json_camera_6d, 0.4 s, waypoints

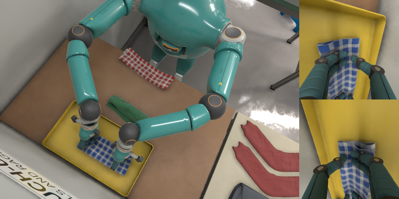R -264 187 811, -27 64 72, 43 -59 68, 8, tips 0 -13 145, 12 11 146, -12 12 146. L -132 265 791, -28 65 71, -43 58 -70, 8, tips 0 13 145, 12 -12 146, -12 -12 146. Base. Camera 1669, 7 -32 -95
{"right": {"position": [-0.264, 0.187, 0.811], "rotation": [-0.861, -0.494, 0.120, 0.434, -0.591, 0.680], "gripper": 0.008, "thumb": [0.000, -0.013, 0.145], "index": [0.012, 0.011, 0.146], "middle": [-0.012, 0.012, 0.146]}, "left": {"position": [-0.132, 0.265, 0.791], "rotation": [0.860, 0.497, -0.116, -0.427, 0.577, -0.696], "gripper": 0.008, "thumb": [0.000, 0.013, 0.145], "index": [0.012, -0.012, 0.146], "middle": [-0.012, -0.012, 0.146]}, "base": [0.000, 0.000, 0.000]}

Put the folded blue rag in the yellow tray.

{"right": {"position": [-0.266, 0.189, 0.810], "rotation": [-0.861, -0.495, 0.120, 0.434, -0.591, 0.680], "gripper": 0.008, "thumb": [0.000, -0.013, 0.145], "index": [0.012, 0.013, 0.147], "middle": [-0.012, 0.012, 0.146]}, "left": {"position": [-0.133, 0.267, 0.793], "rotation": [0.860, 0.497, -0.116, -0.427, 0.577, -0.696], "gripper": 0.008, "thumb": [0.000, 0.013, 0.146], "index": [0.012, -0.012, 0.147], "middle": [-0.012, -0.012, 0.146]}, "base": [-0.001, 0.001, 0.000]}
